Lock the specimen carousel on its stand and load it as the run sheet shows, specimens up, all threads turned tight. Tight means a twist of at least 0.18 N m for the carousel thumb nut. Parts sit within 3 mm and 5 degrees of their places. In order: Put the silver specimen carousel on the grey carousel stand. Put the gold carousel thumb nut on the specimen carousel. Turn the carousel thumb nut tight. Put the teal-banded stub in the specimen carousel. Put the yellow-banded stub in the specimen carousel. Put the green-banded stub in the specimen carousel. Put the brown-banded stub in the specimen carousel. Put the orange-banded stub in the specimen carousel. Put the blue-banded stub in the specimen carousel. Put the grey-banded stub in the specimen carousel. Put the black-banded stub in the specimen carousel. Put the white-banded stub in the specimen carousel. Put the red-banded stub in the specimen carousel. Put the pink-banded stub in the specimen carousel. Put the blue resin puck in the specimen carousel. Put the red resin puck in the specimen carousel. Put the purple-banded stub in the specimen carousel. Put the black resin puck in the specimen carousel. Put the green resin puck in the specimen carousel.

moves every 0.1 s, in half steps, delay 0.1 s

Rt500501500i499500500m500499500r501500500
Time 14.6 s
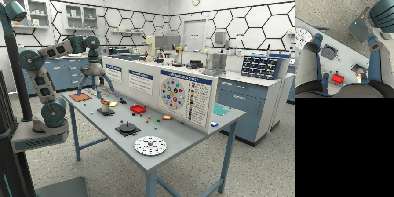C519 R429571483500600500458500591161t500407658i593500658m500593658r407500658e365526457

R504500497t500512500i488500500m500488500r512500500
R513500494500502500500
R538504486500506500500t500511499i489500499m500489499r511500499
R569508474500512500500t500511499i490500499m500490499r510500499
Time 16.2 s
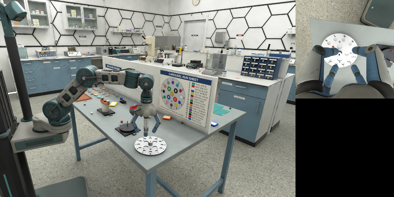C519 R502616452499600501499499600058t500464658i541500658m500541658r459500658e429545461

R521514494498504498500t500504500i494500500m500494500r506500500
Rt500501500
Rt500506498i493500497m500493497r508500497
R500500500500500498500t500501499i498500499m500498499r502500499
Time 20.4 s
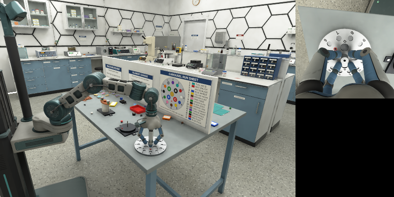C519 R507631452500600500500500600032t500475658i526500657m500526657r475500658e436553461

Rt500505500i496500500m500496500r505500500
Rt500505500i496500500m500496500r505500500
R500500500502498500500t500500499i496500500m500496500r505500500
Rt500499499i496500500m500496500r503500499
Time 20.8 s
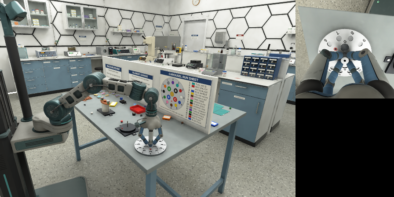C519 R507631452500600500500500600022t500480658i521500657m500521657r480500658e436553461

R498500500500500500500i501500500m500498500r500500499
Rt500508497i492500496m500492496r510500495
R500500500t500514495i483500491m500483491r519500491
Rt500517492i476500487m500477487r525500486
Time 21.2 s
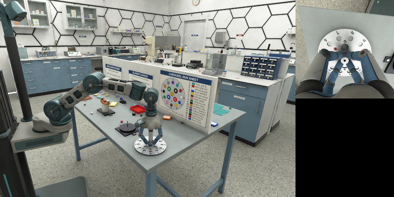C519 R506631452500600500500500600021t500480657i521500657m500519657r481500657e436553461

hold
Rm500478487
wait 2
R500490500
R498478502
R493448509500506500500
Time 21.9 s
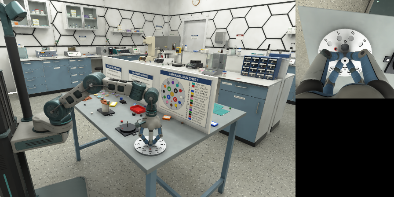C519 R507631452500600500500500600018t500482657i520500657m500519657r482500657e436553461

R481422521500514500500
R459408547500528500500
R437416573500542500500
R422442592500552500500
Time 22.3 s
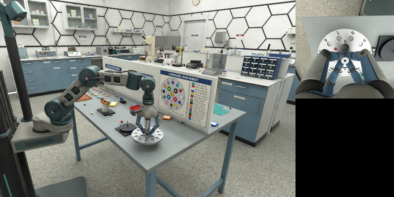C519 R501616459500600500515500599018t500482657i520500657m500519657r482500657e431545463

R415472599500558502500
R413496602500562502500
R414508603500560502500
R420510594500554502500e443474524
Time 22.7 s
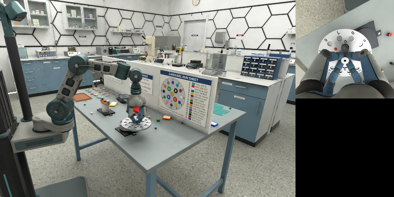C519 R483612480501600500555500584018t500482657i520500657m500519657r482500657e415532472

R432504578500546502500
R455500548502532502500
R476498528502518502500
Ri477501487m501478487r523501487
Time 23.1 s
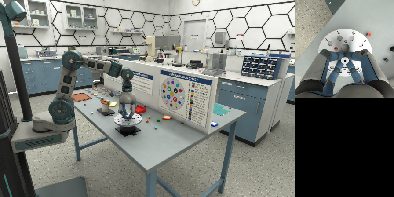C519 R471613495501600500576500565018t500482657i520500657m500519657r483500657e404528476

R498496502i477501487m501478487r523501487
Ri477501487m501478487r523501487
Ri477501487m501478488r523501487
Ri477502487m501478488r523502487
Ri477502487m501478488r523502487
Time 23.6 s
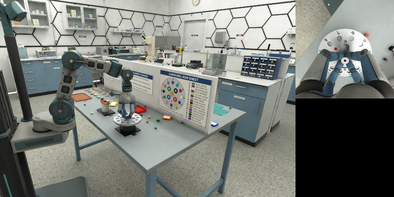C519 R471613495500600500577500563018t500482657i520500657m500519657r483500657e404527477

Ri477502487m501478487r523502487
Ri477502487m501478487r523502487
Rt500516492i477502487m501478487r523502487
R498498500500498500500i477502487m501478488r523502487
R498500498i477502487m501478488r523502487
R498502498500498500500i477502488m501478488r523502487
R498500500498496500500i477502487m501478487r523502487
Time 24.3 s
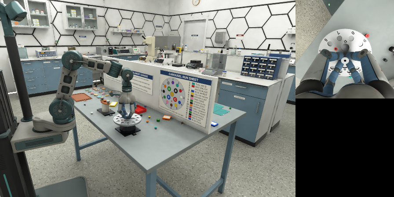C519 R471614495500600500577500564018t500482657i520500657m500519657r483500657e404527477

R498498500i477502487m501478487r523502487
Ri477502487m502478488r523502487
Ri477502487m502478488r523502487
R500496500i477502487m502478488r523502487
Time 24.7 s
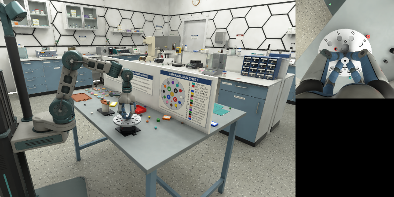C519 R470614495500600499576501566018t500482657i520500657m500519657r483500657e404527477

Ri477502487m502478488r523502487
R500500500i477503487m502478488r523503487
R500502500i477503487m502478487r523503487
R500506500i477503487m502478487r523503487
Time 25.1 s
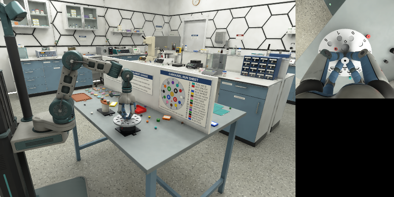C519 R471614495500600499576501565018t500482657i520500657m500519657r483500657e404528477

R500506500i477503487m502478487r523503487
R498508500i477503487m502478488r523503487
R498508500i477503487m502478488r523503487
R498508500i477503487m502478487r523503487
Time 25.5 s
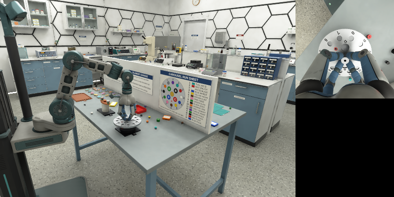C519 R471617495500600499576501565018t500482657i520500657m500519657r483500657e405528477

R500508500i477503487m502478487r523503487
R500508500i477503487m502478487r522503487
R500506500i477503487m502478487r522503487
R500506500i477503487m502478487r522503487
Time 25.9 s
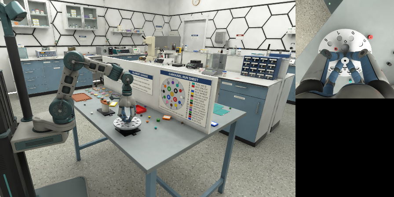C519 R471620495499600499576501565018t500482657i520500657m500519657r483500657e406528477

R500508500i477503487m502478487r522503487
R498508498i477503487m502478487r522503487
R498508498i477503487m502478487r522503487
R498508500i477503487m502478487r522503487
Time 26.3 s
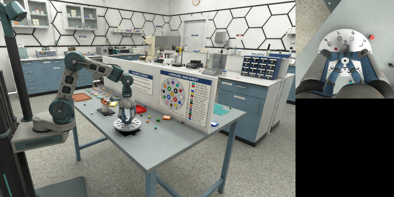C519 R471622495500600499576501565018t500482657i520500657m500519657r483500657e407528478

R500508500i477503487m502478488r522503488
R500508500i477503487m502478488r522503488
R500506500i477503487m502478488r522503488
R498506500i477503487m502478487r522503487
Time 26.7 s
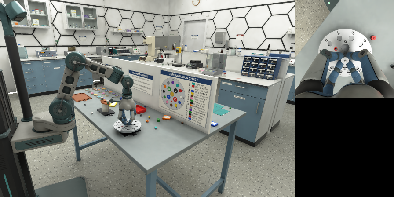C519 R471625495500600499576501565018t500482657i520500657m500519657r482500657e408529478

R498508500i477504487m502478487r522504487
R500506500i477504487m502478487r522504487
R500504500i477504487m502478487r522504487
R500496500i477504487m502478488r522504488
Ri477504487m502478488r522504488
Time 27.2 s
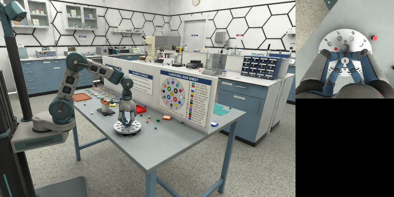C519 R471626495500600499576501565018t500482657i520500657m500518657r483500657e409529478

Ri477504487m503478488r522504488
Ri477504487m503478487r522504488
Ri477504487m503478487r522504488
Ri477504487m503478487r522504488
R498500500t500510495i484503492m502485492r515503492
Rt500502499i496501498m500496498r504501498
Rt500498500i502500500m500502500r498500500
Rt500497500i504500500m500503500r497500500
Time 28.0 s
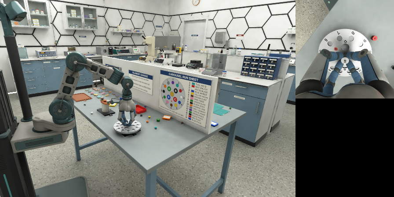C519 R471626495500600499576501565020t500481657i520500657m500520657r481500657e408529478

Rt500494500i506500500m500506500r492500500
Rt500493500i507500500m500507500r491500500
Ri504500500m500505500r494500500
hold
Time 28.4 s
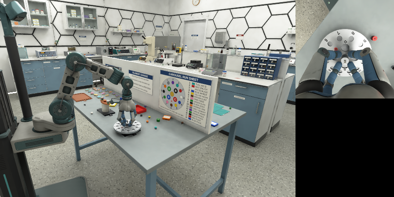C519 R470626495500600499576501565033t500474657i527500657m500526657r473500657e408529478

hold
hold
R500494500t500499500i501500500m500501500r499500500
R500482500
R500458500
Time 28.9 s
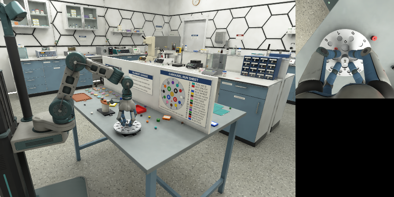C519 R470625495500600499576501565037t500472657i528500657m500528657r472500657e408529478

R500432500
R493412505
R480404513500496500500
R453412534500488500500
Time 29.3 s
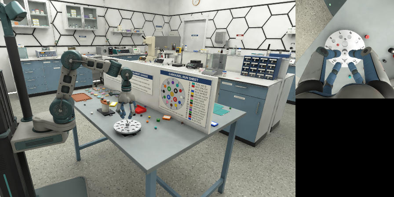C519 R469610496500600500575500566038t500471657i528500657m500528657r471500658e403527477

R426426553500482500500
R404454567500480500500
R393478575500478502500
R389494577500476502500
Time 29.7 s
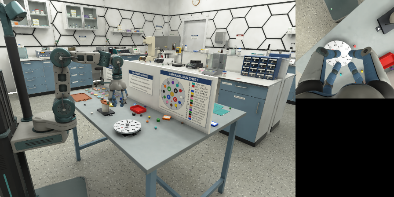C519 R453597507501600500567499575038t500471657i528500657m500528657r471500658e390524476

R389498577500474502500
R387500577500474502500
R387502577500476502500e487506482
R389502577500476502500
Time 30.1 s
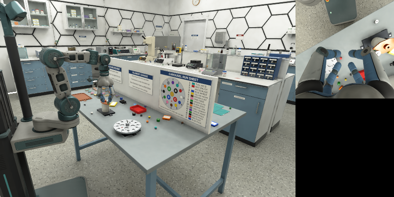C519 R430596524501600500552500585038t500471657i528500657m500528657r471500658e379525473

R389502577500476502500
R387502579501474504500
R387502579501474504500
R389502577500476502500
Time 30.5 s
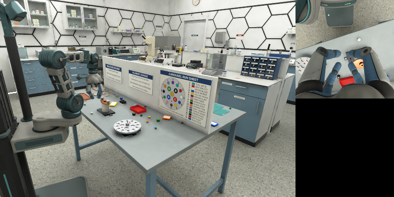C519 R407596540501600500536500593038t500471657i528500657m500528657r471500658e381526472

R391502575500476502500
R400502569500478502500
R414502559502480502500
R442502540502486502500
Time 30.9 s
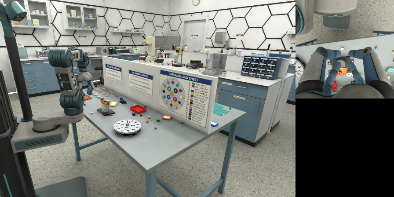C519 R385596555501600500521500598038t500471657i528500657m500528657r471500658e387526482

R469500521
R487500508500498502500
hold
hold
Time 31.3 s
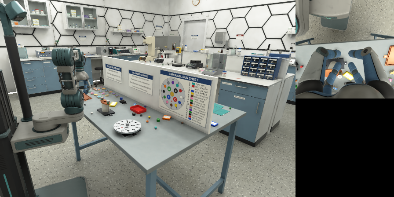C519 R379597560501600500516500599038t500471657i528500657m500528657r471500658e387526488

hold
hold
B500500495
B500500486
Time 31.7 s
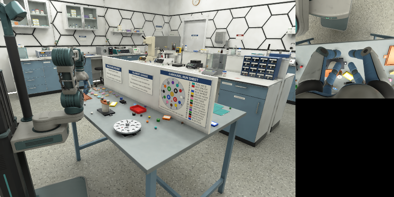C519 R379597560500600500516500599038t500471657i528500657m500528657r471500658e387526488

B500500475
R502500500 B500500465
B500500456
B500500449
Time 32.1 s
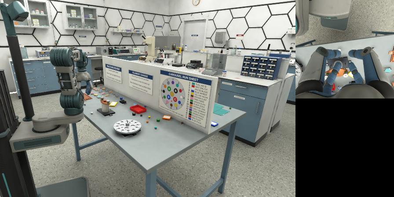C519 R386597555500600500524500597038t500471657i528500657m500528657r471500658e387526484

B500500442
B500500435
R502500498 B500500430
B500500426
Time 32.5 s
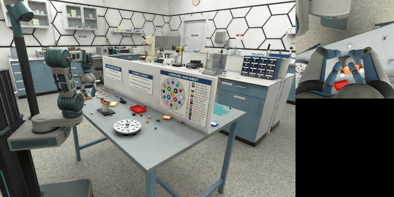C519 R398597544500600500542500591038t500471657i528500657m500528657r471500658e387525475

B500500423
B500500420
B500500419
B500500420
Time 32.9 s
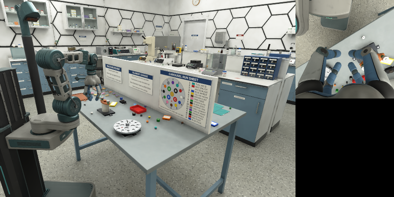C519 R411597527500600500562500578038t500471657i528500657m500528657r471500658e384526462

B500500423
B500500426
B500500430
B500500436
